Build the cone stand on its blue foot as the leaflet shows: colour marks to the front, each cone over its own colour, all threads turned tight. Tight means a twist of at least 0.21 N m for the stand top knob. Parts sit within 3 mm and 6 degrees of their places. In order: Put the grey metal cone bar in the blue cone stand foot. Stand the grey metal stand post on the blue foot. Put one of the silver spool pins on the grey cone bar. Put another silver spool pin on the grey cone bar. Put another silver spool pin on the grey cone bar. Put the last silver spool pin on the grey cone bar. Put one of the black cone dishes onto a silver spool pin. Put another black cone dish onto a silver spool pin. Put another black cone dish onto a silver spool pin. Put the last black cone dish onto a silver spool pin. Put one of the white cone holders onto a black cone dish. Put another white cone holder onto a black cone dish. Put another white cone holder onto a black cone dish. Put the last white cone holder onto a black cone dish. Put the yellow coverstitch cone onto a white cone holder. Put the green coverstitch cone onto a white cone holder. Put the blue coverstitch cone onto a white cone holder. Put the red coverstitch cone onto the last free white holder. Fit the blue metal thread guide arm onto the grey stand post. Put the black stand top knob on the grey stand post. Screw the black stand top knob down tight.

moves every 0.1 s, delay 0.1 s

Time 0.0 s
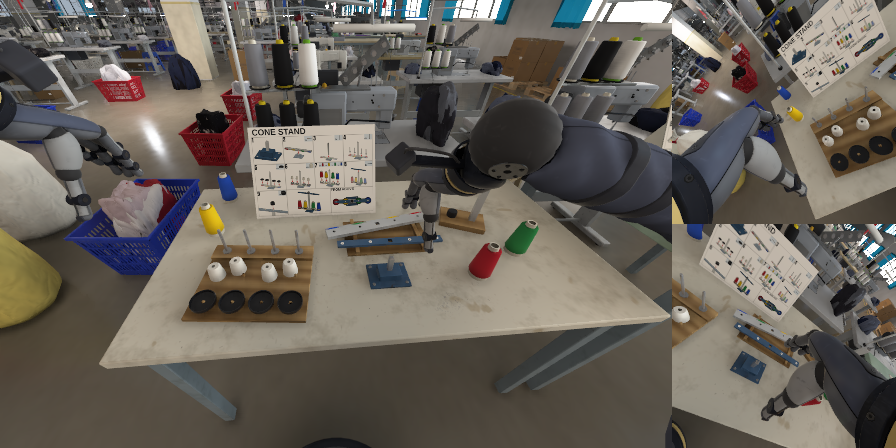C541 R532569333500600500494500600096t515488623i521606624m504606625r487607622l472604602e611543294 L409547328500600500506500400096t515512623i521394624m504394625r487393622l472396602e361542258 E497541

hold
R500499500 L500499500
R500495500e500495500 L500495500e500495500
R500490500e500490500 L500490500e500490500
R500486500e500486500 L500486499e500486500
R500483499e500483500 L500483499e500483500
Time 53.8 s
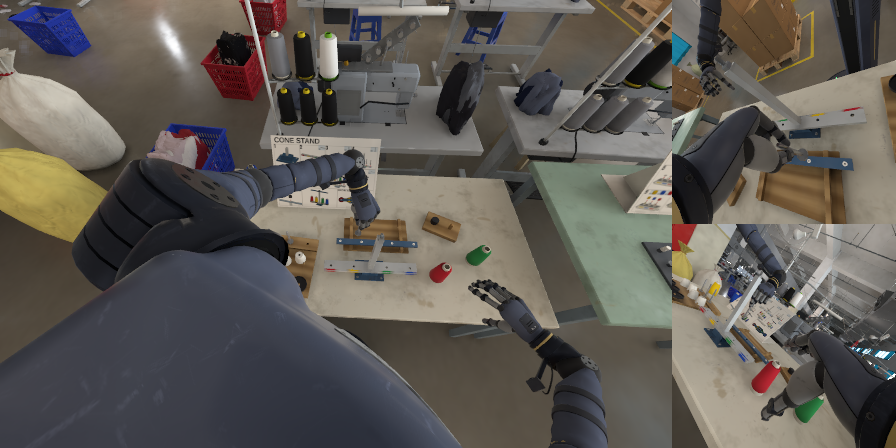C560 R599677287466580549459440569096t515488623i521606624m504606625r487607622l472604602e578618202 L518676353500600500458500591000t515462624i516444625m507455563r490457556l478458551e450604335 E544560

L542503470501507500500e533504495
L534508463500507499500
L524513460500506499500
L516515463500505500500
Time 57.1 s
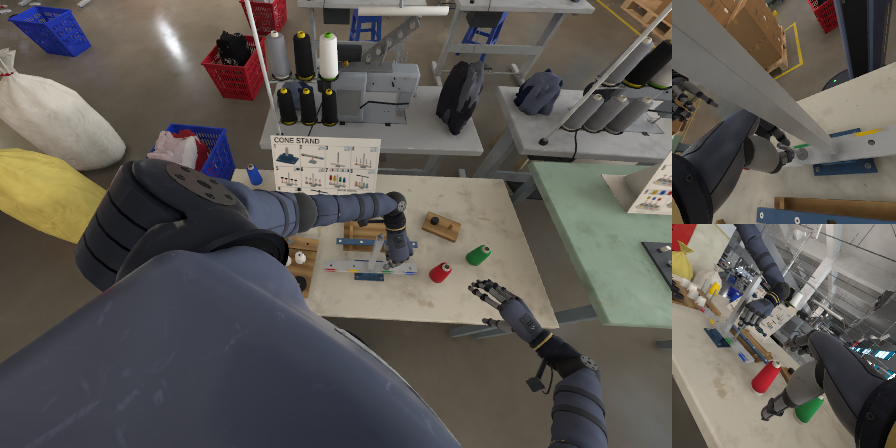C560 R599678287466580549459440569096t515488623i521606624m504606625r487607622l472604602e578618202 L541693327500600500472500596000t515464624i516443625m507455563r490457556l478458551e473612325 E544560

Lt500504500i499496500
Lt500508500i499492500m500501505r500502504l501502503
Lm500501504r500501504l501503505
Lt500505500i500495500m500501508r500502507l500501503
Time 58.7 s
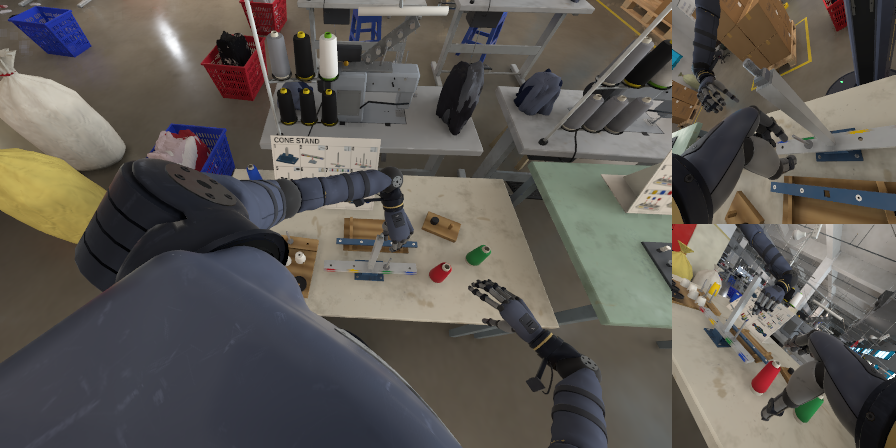C560 R599678287466580550459440568096t515488623i521606624m504606625r487607622l472604602e578618202 L537674338500600500462500593013t515473624i515433625m506457574r490459566l479461559e463608331 E544560

L466478533500486500500
L460482527500485500500e455487508
L455486520500484500500
L452489514500483500500
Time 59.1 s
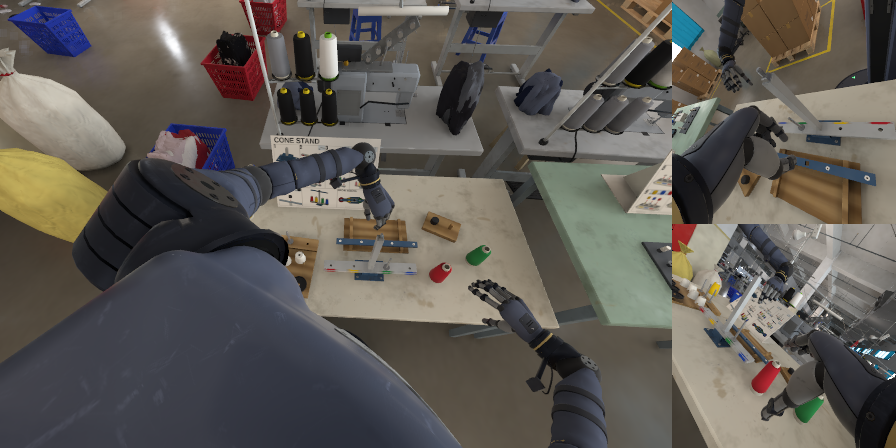C560 R599678287466580550459440568096t515488623i521606624m504606625r487607622l472604602e578618202 L519664352500600500440500580013t515473624i515433625m506457574r490459566l479461559e441601336 E544560

L450493508500483500500
L448497504499483500500
L448501500499482500500
L449504498500482500500
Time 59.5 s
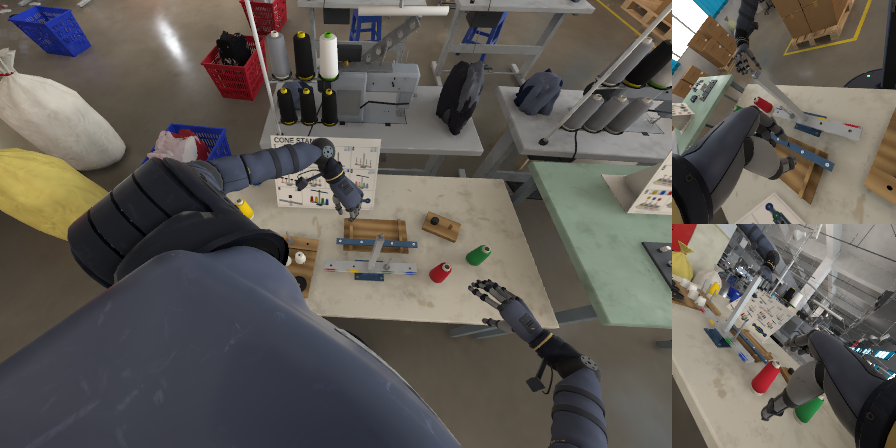C560 R599678287466580550459440568096t515488623i521606624m504606625r487607622l472604602e578618202 L500662355500600500423500564013t515473624i515433625m506457574r490459566l479461559e423596333 E544560

L449508496500482500500
L449511495500482500500
L450514495500483500500
L451518496500483500500
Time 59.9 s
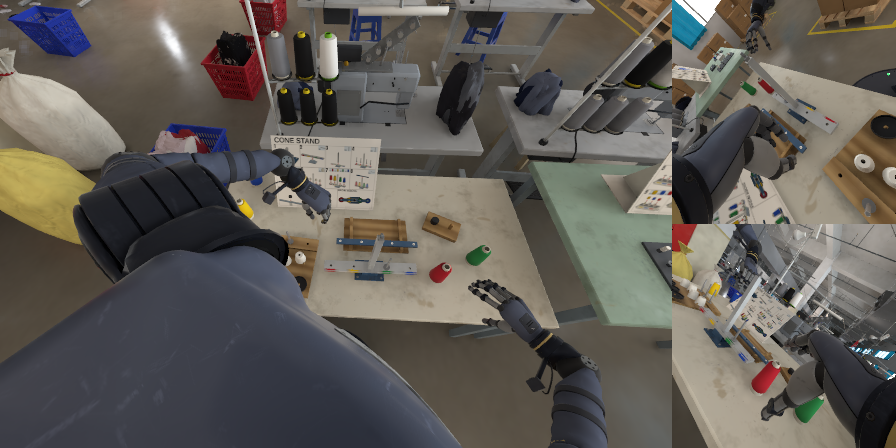C560 R599677287466580550459440568096t515488623i521606624m504606625r487607622l472604602e578618202 L477666353501600500409500540013t515473624i515433625m506457574r490459566l479461559e402583326 E544560

L452522497500484501500
L454525500500485501500
L462527503500487500500
L470527505500490500500
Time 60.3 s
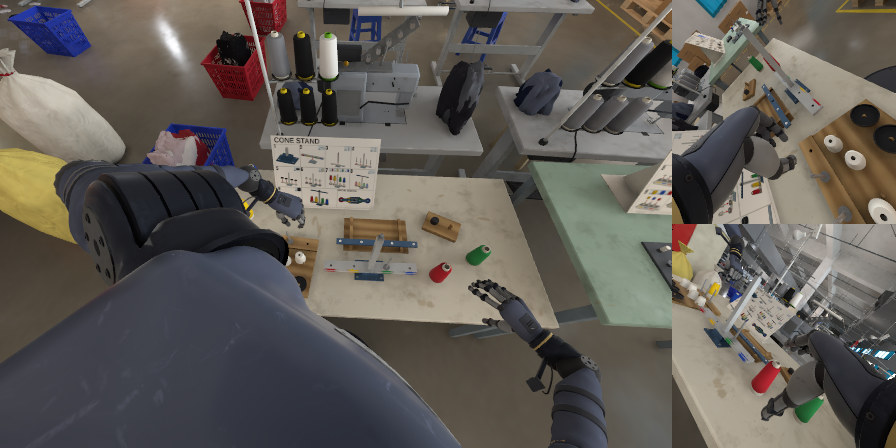C560 R599677287466580550459440568096t515488623i521606624m504606625r487607622l472604602e578618202 L457676353500600500402500517013t515473624i515433625m506457574r490459566l479461559e393578316 E544560

L481523506500493501500e503514491
L490517506500495501500e505511497
L496511504e505508499
L499507501e503506499
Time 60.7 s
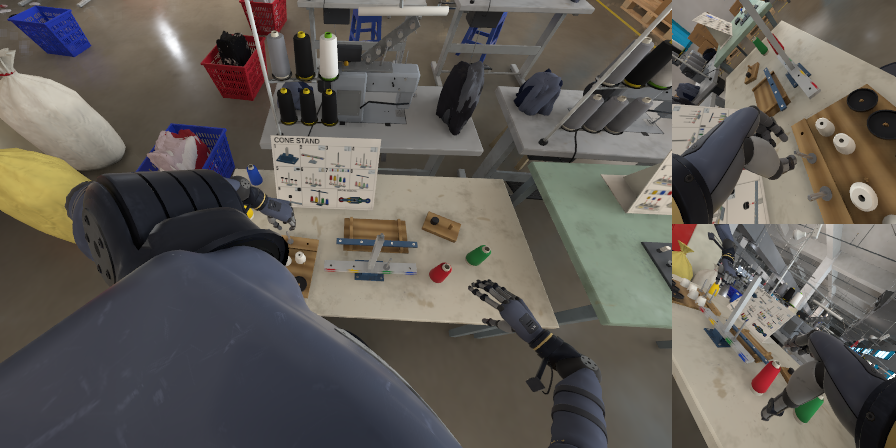C560 R599678287466580549459440569096t515488623i521606624m504606625r487607622l472604602e578618202 L450685356500600500400500507013t515473624i515433625m506457574r490459566l479461559e393585311 E544560

L500503500e501503500
L500501499
hold
hold
hold
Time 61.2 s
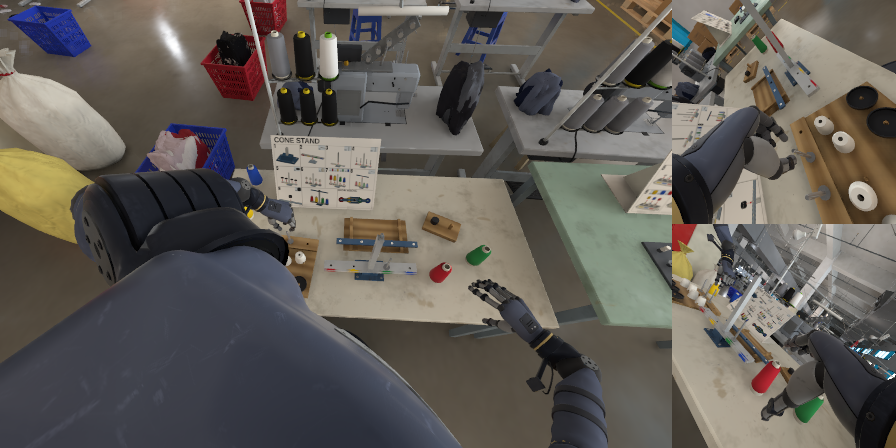C560 R599677287466580549459440569096t515488623i521606624m504606625r487607622l472604602e578618202 L450686356500600500400500507013t515473624i515433625m506457574r490459566l479461559e394586311 E544560

L500507501
L501515501
L501520500
L500520501
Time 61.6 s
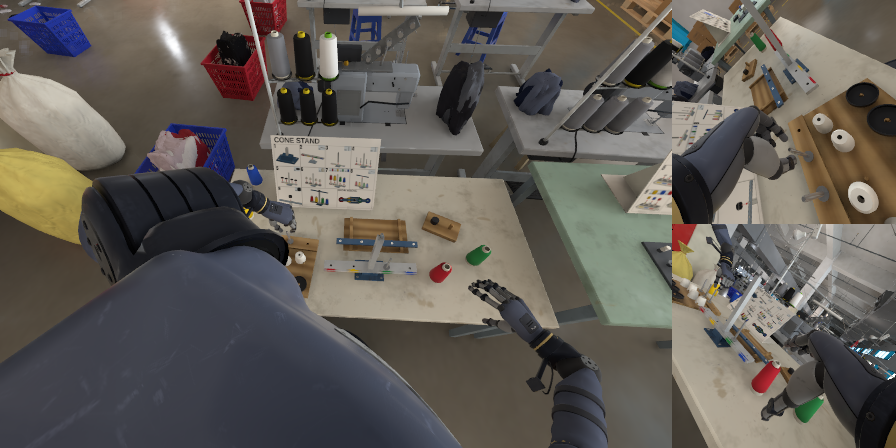C560 R599677287466580549459440569096t515488623i521606624m504606625r487607622l472604602e578618202 L450690356500600500400500508013t515473624i515433625m506457574r490459566l479461559e396589310 E544560

L500516500
L500511500
L500508500
L500505500
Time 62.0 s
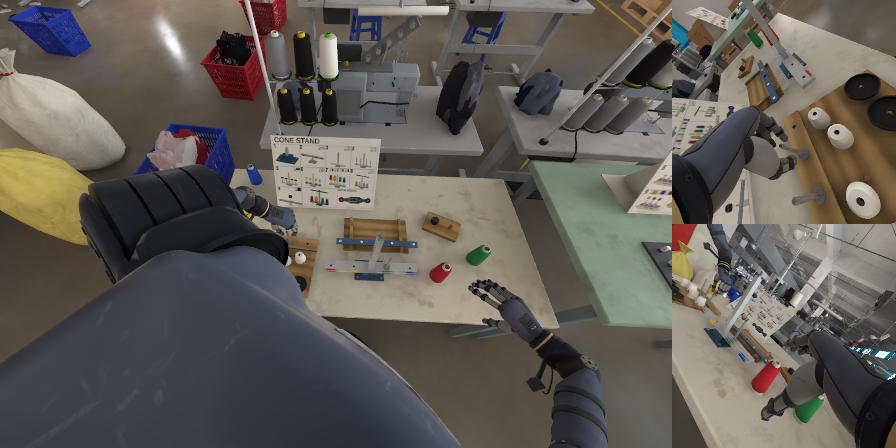C560 R599677287466580549459440569096t515488623i521606624m504606625r487607622l472604602e578618202 L450697356500600500400500507013t515473624i515433625m506457574r490459566l479461559e400596309 E544560

L500502500
hold
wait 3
Lt500495500i500503500
hold
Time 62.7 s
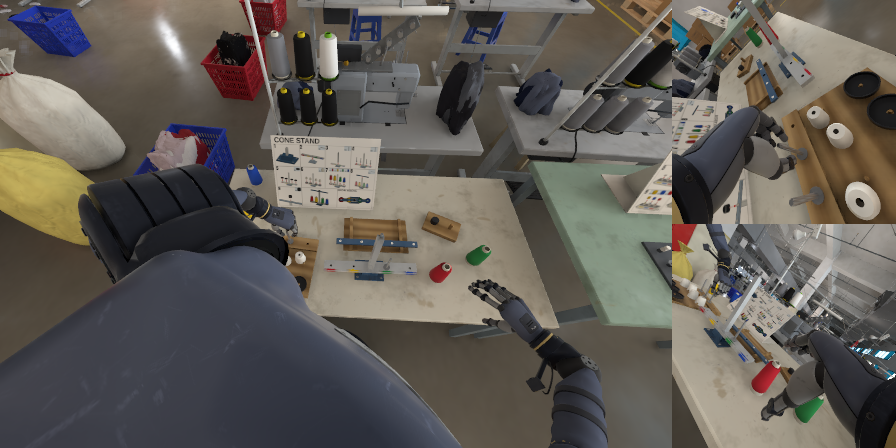C560 R599677287466580549459440569096t515488623i521606624m504606625r487607622l472604602e578618202 L450698356500600500400500507013t515473624i515433625m506457574r490459566l479461559e401597309 E544560

Li500504500
Lt500496500i500504500
Lt500496500i500504500
Li500504500
